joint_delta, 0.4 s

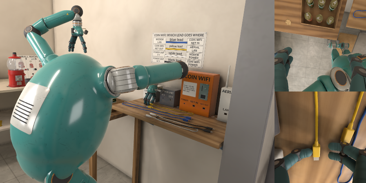R joints 117 49 -87 83 105 -76 -130, 555 -61 822, -7 13 -99, -99 -14 5, 33, tips 0 -25 129, 12 24 130, -12 24 131. L joints 62 131 11 109 -35 115 -49, 276 333 1167, 0 0 -100, 0 -100 0, 126, tips 0 75 145, 12 -74 147, -12 -74 147. Torso joints 367. Base. Camera -534 -771 1209, 78 59 -22, 61 -79 4

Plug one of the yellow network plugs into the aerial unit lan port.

R496513500504496508534501t500499500i500500500m500500500 L499500500500500500500500
